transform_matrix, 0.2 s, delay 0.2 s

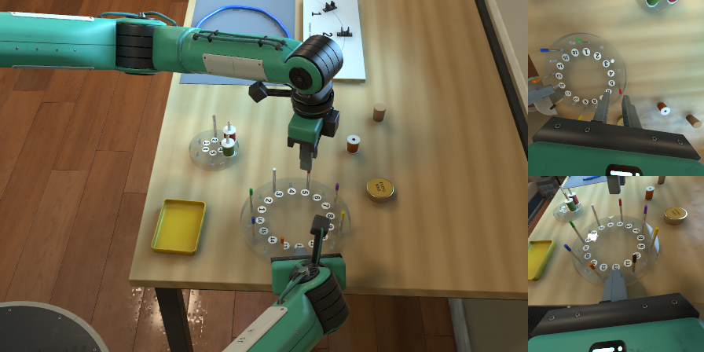R 690 -3 35, 2 79 -61, 100 -2 0, 0. L 722 157 105, 1 0 -100, 43 90 0, 22. Camera 575 -606 918, 6 67 -74, 100 -9 0
right matrix: 0.011 1.000 0.018 0.690 0.612 -0.021 0.790 -0.003 0.791 0.002 -0.612 0.035; gripper: 0.000
left matrix: -0.903 0.430 0.011 0.722 0.430 0.903 0.000 0.157 -0.010 0.005 -1.000 0.105; gripper: 0.022

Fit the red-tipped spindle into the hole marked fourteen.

right matrix: 0.014 1.000 0.015 0.689 0.619 -0.021 0.785 -0.003 0.785 -0.002 -0.619 0.029
left matrix: -0.903 0.430 0.010 0.725 0.430 0.903 0.000 0.164 -0.009 0.004 -1.000 0.089
